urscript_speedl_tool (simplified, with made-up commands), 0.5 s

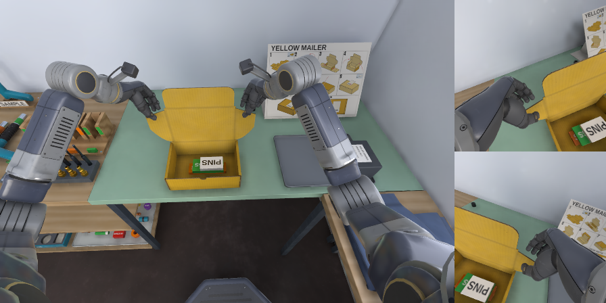R 56 421 505, -38 93 1, 0 -1 100, 29, tips 15 25 124, 21 68 125, 4 69 125, -13 68 122, -27 71 109. L -226 421 493, 37 93 3, 5 1 -100, 28, tips 15 -25 125, 21 -68 126, 4 -69 126, -13 -69 122, -27 -71 109. Base. Camera 1400, 0 78 62, 100 0 0

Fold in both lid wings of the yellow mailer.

right: speedl(in_tool([-0.029, -0.001, 0.069, 0.00, 0.00, 0.00]), a=5)
right: rq_move(219)
right: set_thumb([0.000, 0.010, 0.000])
right: set_index([0.000, -0.014, 0.000])
right: set_middle([0.000, -0.015, 0.000])
right: set_ring([0.000, -0.017, 0.000])
right: set_little([0.000, -0.015, 0.000])
left: speedl(in_tool([-0.029, 0.001, 0.070, 0.00, 0.00, 0.00]), a=5)
left: rq_move(230)
left: set_thumb([0.000, -0.011, -0.001])
left: set_index([0.000, 0.019, 0.000])
left: set_middle([0.000, 0.018, 0.000])
left: set_ring([0.000, 0.017, 0.000])
left: set_little([0.000, 0.014, 0.000])
set_base([0.000, 0.000, 0.000])
